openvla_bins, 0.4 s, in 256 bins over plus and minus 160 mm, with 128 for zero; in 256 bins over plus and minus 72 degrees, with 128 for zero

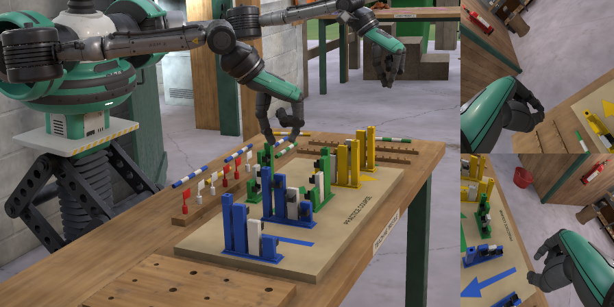R 95 -31 1138, 6 95 29, 98 -11 16, 12, tips 15 28 124, 15 66 125, 6 43 74, -10 40 66, -21 39 60. L 396 -179 1543, 6 95 29, -85 -11 51, 0, tips 14 -41 123, 18 -52 126, 6 -44 68, -10 -41 61, -22 -40 55. Base. Camera 1345, -6 -95 -30

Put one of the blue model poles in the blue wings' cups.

128 128 128 128 128 128 31 128 128 128 128 128 128 128 128 128 128 128 128 128 128 128 132 192 149 128 128 128 0 128 128 128 128 128 128 128 128 128 128 128 128 128 128 128 128 128 128
